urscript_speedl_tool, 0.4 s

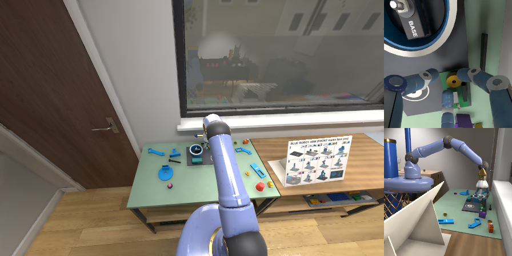R 127 762 649, 9 100 5, 59 -9 80, 31, tips 0 -24 146, 20 12 146, -20 11 146. Base. Camera 1623, 0 66 75, 100 0 0

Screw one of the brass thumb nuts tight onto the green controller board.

speedl(in_tool([-0.001, 0.006, 0.000, -0.10, 0.04, -1.96]), a=5)
rq_move(199)
set_thumb([0.000, 0.000, 0.000])
set_index([0.000, 0.000, 0.000])
set_middle([0.000, 0.000, 0.000])
set_base([0.000, 0.000, 0.000])
